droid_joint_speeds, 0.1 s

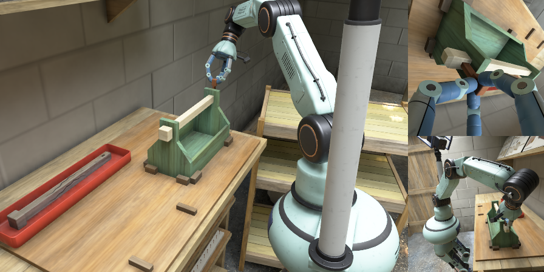R joints 48 43 59 29 100 -139, 434 -318 243, 3 59 -81, 0 81 59, 8, tips 0 -7 142, 14 4 145, -14 4 145. Torso joints 296. Base. Camera -56 798 676, 37 -79 -48, -89 -45 4

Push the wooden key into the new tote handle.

[0.00, 0.02, 0.05, 0.00, -0.07, -0.03, 1.00, 0.000, 0.000, 0.000, 0.000, 0.000, 0.000, 0.000, 0.000, 0.000, 0.000, 0.000, 0.000, 0.00]
